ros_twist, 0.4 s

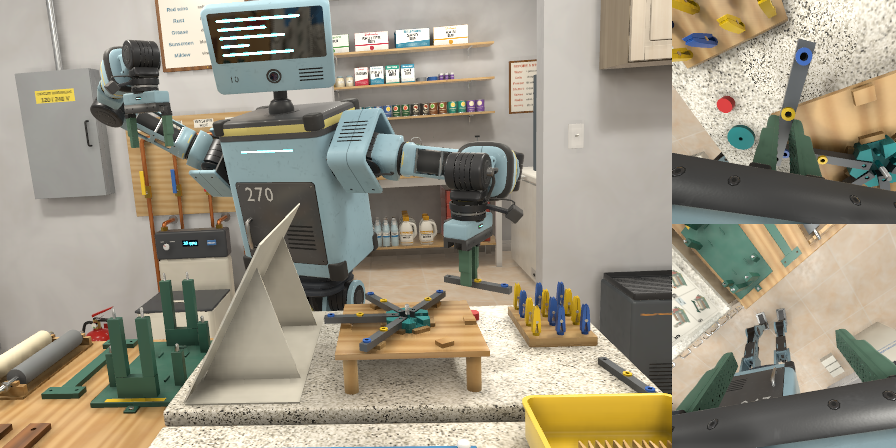R 326 -190 1317, 0 0 -100, 0 -100 0, 110. L 286 589 1025, -6 -3 -100, 98 -18 -6, 13. Base. Camera 1289 886 1336, -85 -50 -18, -49 87 -6

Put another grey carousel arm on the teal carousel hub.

right_twist: {linear: {x: 0.000, y: 0.000, z: 0.000}, angular: {x: 0.00, y: 0.00, z: 0.00}}
right_gripper: {position: 0.110}
left_twist: {linear: {x: 0.229, y: -0.015, z: 0.009}, angular: {x: 0.05, y: 0.17, z: 1.28}}
left_gripper: {position: 0.000}
cmd_vel: {linear: {x: 0.000, y: 0.000}, angular: {z: 0.000}}
